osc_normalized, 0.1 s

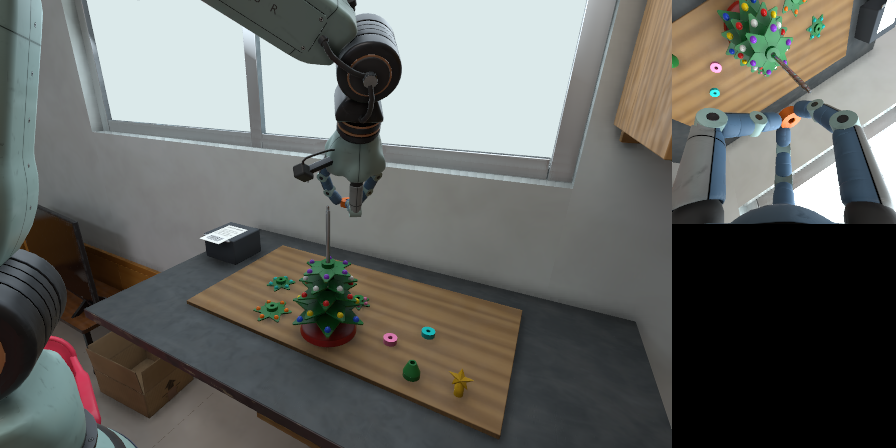R 438 -89 295, 38 36 -85, 61 59 53, 20, tips 0 -12 132, 19 10 147, -18 9 147. Base. Camera -35 -435 482, 73 58 -36, 62 -78 0

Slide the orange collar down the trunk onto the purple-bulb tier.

[-0.019, 0.067, 0.017, 0.004, 0.000, -0.046, 0.93, 0.000, 0.000, 0.000, 0.000, 0.000, 0.000, 0.000, 0.000, 0.000, 0.000, 0.000, 0.000]
